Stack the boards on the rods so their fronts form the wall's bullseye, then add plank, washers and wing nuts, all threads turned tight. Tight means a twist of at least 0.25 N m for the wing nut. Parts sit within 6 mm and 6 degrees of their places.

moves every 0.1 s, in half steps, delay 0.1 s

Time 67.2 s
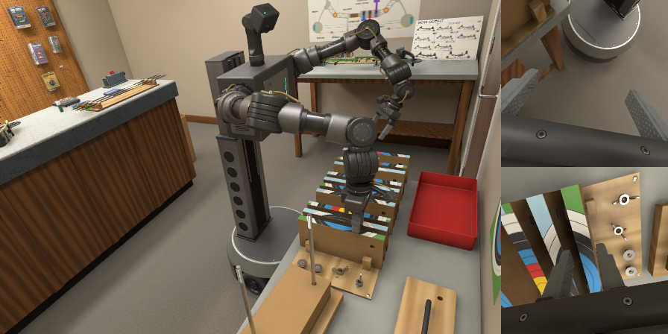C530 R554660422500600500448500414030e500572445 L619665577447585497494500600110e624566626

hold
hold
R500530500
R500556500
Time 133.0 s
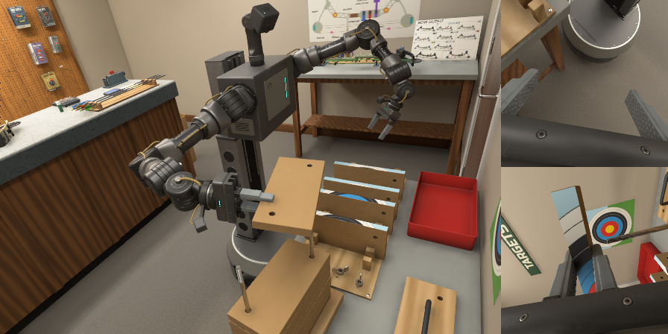C530 R493602381593504465496600501020e403613464 L619665577447585497494500600110e624566626

R429514400497542492500e503518503
R450522429499538496500
R471528458499528499500
R490518485
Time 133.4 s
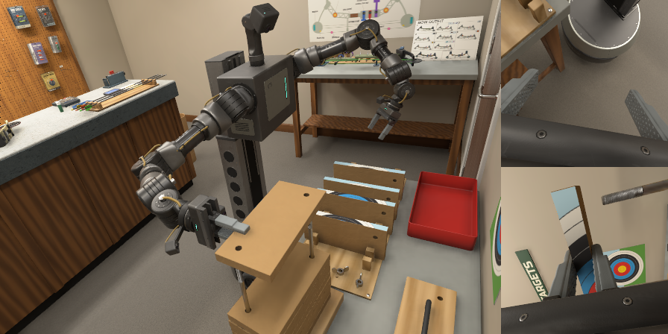C530 R481607365582501442499600500020e403616465 L619665577447585497494500600110e624566626

R499506496500504500500
hold
hold
R503496503500500497500
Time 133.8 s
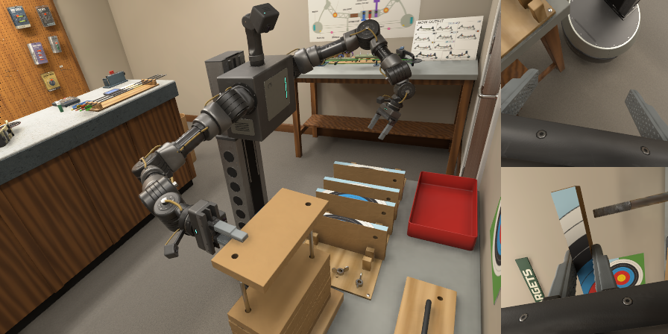C530 R481608364580501441499600500020e403617466 L619665577447585497494500600110e624566626

hold
hold
R501510501
R501520501
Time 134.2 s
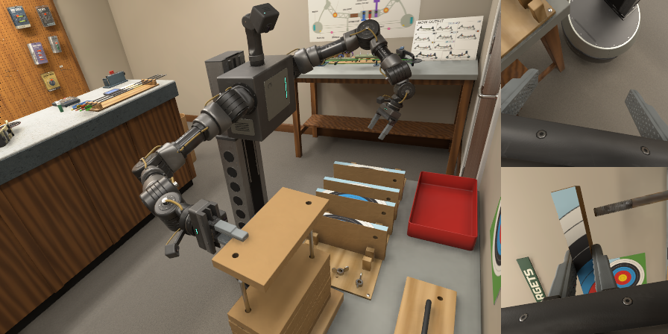C530 R481608365580500441500600500020e403617466 L619665577447585497494500600110e624566626

R500530500
R499538501
R499562501
R499584501e507534507
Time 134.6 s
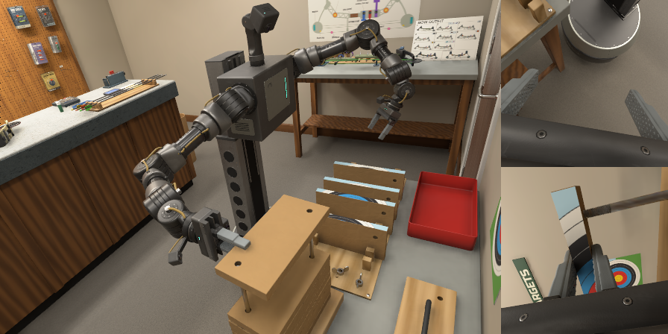C530 R482617365580500441500600500020e403620467 L619665577447585497494500600110e624566626

R500600500504500504500e510534504
R500600500506500508500e510524501
R499584501506500508500e508516497
R500558503504500504510e506512500
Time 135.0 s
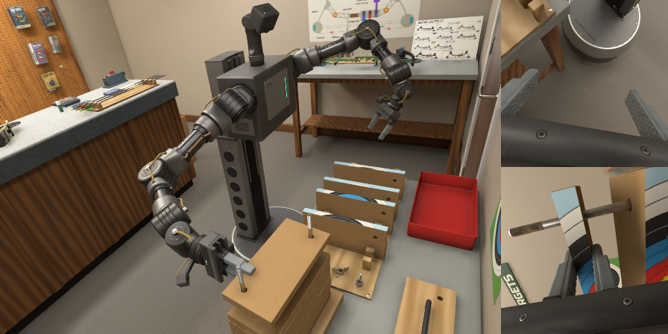C530 R481635364580505441496600502020e404624467 L619665577447585497494500600110e624566626

R500530503503500503500e504508499
hold
R500500500
hold
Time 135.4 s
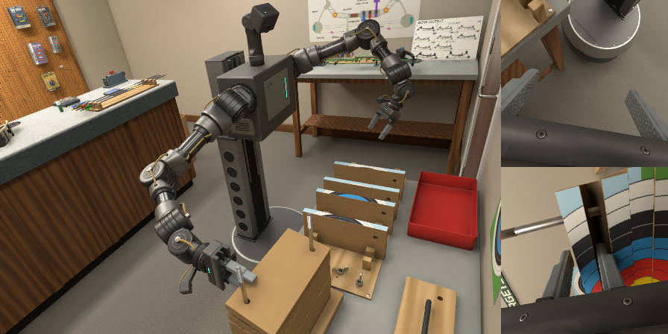C530 R481640365580507441494600504030e405626467 L619665577447585497494500600110e624566626

hold
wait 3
R499496501
hold
R499498501
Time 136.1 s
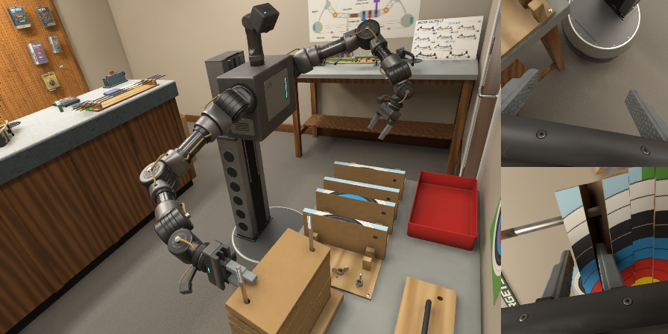C530 R481640365580507441494600504030e405626467 L619665577447585497494500600110e624566626

hold
hold
R482498516
R462496530
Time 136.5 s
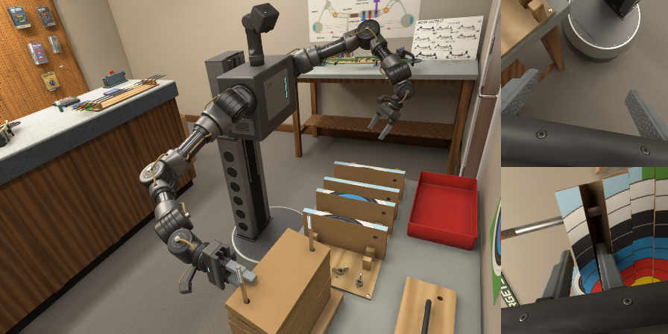C530 R481640365580507441494600504030e405626467 L619665577447585497494500600110e624566626

R445494550500498503500
R447492569499494507500
R486496595496484518500
R534500614492474531500e455458540
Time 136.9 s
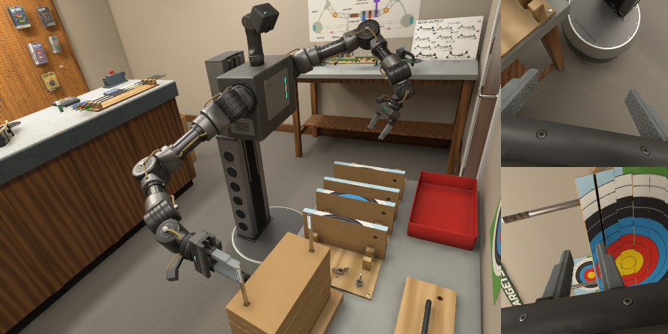C530 R471639376581510443491599503030e396625476 L619665577447585497494500600110e624566626

R574504616491464541500e473440510
R595508609491460547500e493432482
R607512602491458550500e512426456
R610516596489458551500e532428436
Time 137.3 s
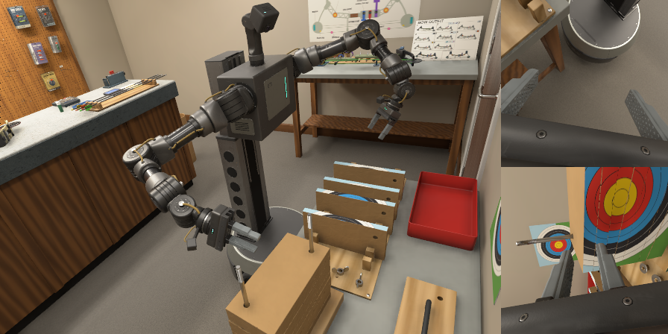C530 R486640398587531461463593492030e390614480 L619665577447585497494500600110e624566626

R610516591489458551500e551436422
R610516588491458552500e570448414
R610514582491458550500
R610514579491458550500
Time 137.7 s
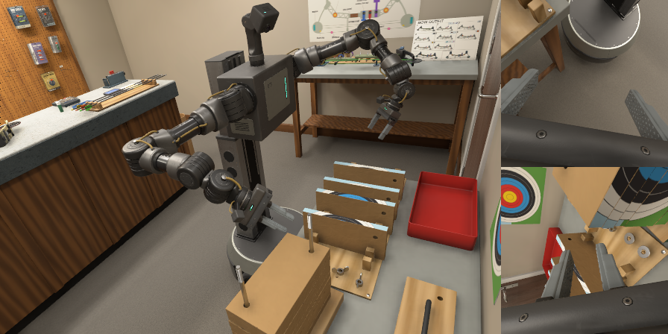C530 R511644418577562484436571469030e404599461 L619665577447585497494500600110e624566626

R611516578491460550500
R611514575491460550500
R608514572491460550500
R610514571489460551500
